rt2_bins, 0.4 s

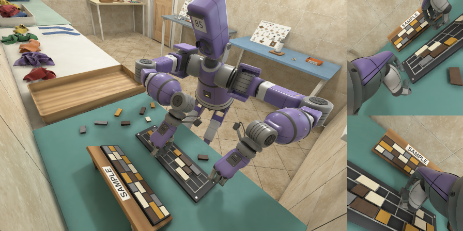R 598 57 55, -7 2 -100, 96 -25 -8, 9, tips 17 30 107, 18 62 108, 7 45 63, -10 43 56. L 562 281 53, 0 0 -100, -93 38 0, 15, tips 17 -26 106, 17 -69 108, 7 -43 74, -10 -41 66. Base. Camera 954 277 605, -67 -37 -64, -55 83 10

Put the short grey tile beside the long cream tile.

0 126 164 116 129 132 126 255 128 128 128 128 128 128 128 128 128 128 128 128 127 131 128 128 128 127 216 128 128 128 128 128 128 128 128 128 128 128 128 128 128 128
